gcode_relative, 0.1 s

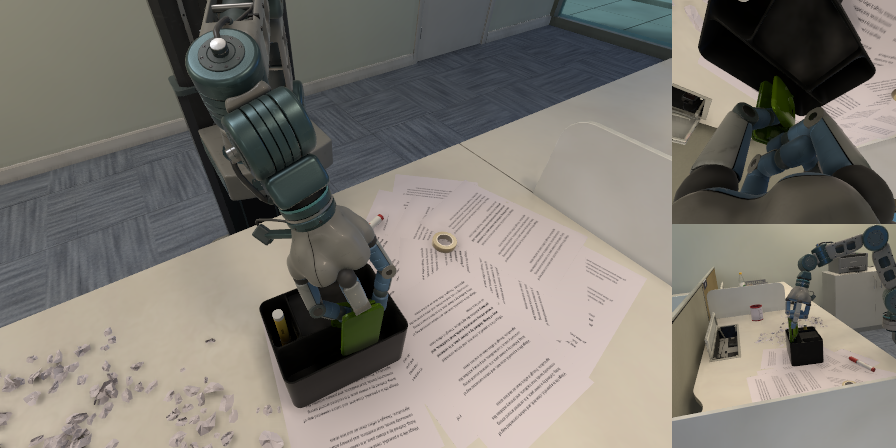R 661 -43 170, 35 20 -92, 10 96 25, 17, tips 0 -15 157, -14 0 121, 0 21 160, 23 0 95. Camera 869 -182 594, -62 32 -72, 49 87 -4

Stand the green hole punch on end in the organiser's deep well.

G91 G1 X0.0 Y-0.6 Z-13.2 A0.0 B0.0 C0.0 S1.8
